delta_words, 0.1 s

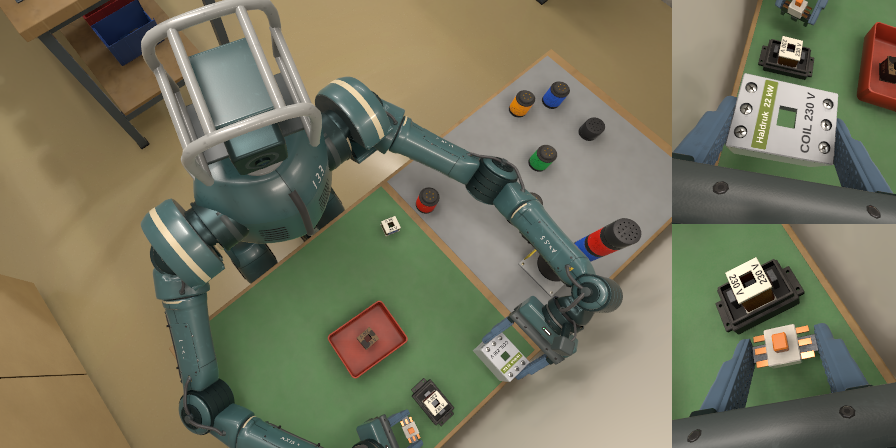R 135 962 -131, 66 70 27, 39 -1 -92, 51. L 315 864 16, -55 70 -46, -64 1 77, 76. Base. Camera 1006, -2 95 32, 100 2 0

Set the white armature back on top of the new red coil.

R right 9 up 18 away 8 ccw 9 close 10 L right 0 tipaway 0 close 10 B500500500
